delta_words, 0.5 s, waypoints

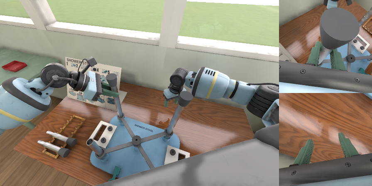R 194 541 406, 2 100 0, -94 2 -34, 60. L -105 344 320, 74 63 24, 31 0 -95, 24. Base. Camera 651, 0 74 67, 100 0 0

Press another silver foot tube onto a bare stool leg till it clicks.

R near 1 tipleft 1 L right 0 tipleft 1 open 28 B500500500
